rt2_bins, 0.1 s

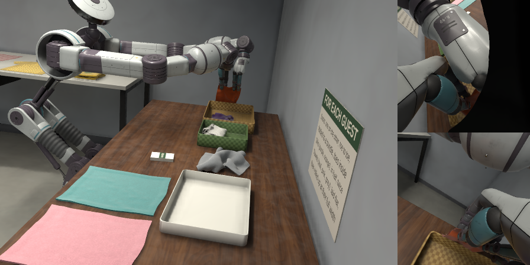R 865 193 957, 0 9 -100, 1 100 9, 0, tips 21 47 154, 30 65 154, 5 63 155. L 945 190 958, 0 11 -99, 0 99 11, 0, tips 22 -45 154, 30 -64 155, 6 -64 155. Base. Camera 994 -1915 1402, -11 94 -33, 99 14 9

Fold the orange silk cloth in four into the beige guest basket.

0 128 128 128 128 128 128 255 128 128 128 128 128 128 128 128 128 128 128 128 128 128 128 255 128 128 128 128 128 128 128 128 128 128 128 128
